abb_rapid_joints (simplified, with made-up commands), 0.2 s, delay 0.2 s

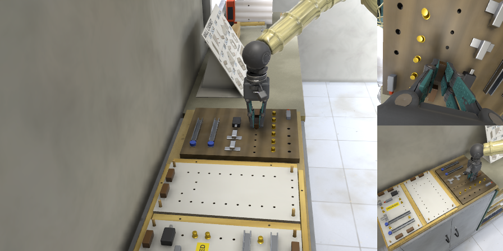R joints 143 55 34 114 -67 -72 -40, 655 -357 59, 0 0 -100, 99 -14 0, 16. Torso joints 546. Base. Camera 770 837 777, 8 -85 -52, -100 -4 -9
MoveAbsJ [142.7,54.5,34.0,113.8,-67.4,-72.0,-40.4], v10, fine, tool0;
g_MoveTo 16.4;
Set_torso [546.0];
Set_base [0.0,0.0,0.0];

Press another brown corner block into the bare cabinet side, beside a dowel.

MoveAbsJ [144.5,53.1,35.9,113.9,-64.7,-74.2,-39.4], v150, fine, tool0;
g_MoveTo 0.0;
Set_base [0.1,0.0,0.0];
